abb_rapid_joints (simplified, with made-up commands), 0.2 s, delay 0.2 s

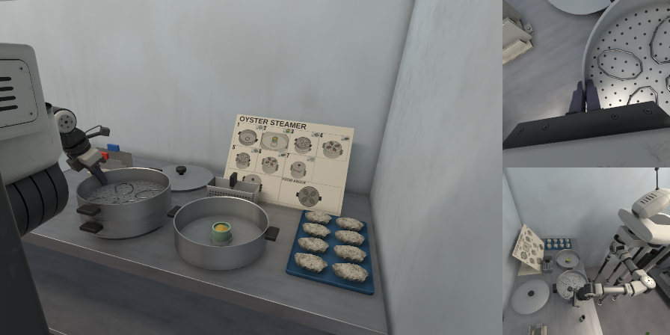R joints -96 94 95 109 87 59 2, 684 296 88, 41 -10 -91, -25 -97 -1, 5. Torso joints 623. Base. Camera 21 -374 483, 89 25 -37, 29 -95 6
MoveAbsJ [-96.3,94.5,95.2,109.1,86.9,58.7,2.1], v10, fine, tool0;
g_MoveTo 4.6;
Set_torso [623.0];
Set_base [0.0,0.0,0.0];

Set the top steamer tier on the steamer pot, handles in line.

MoveAbsJ [-94.6,97.7,89.3,110.6,80.5,62.9,5.7], v300, fine, tool0;
g_MoveTo 0.0;
Set_base [-0.1,0.0,0.0];
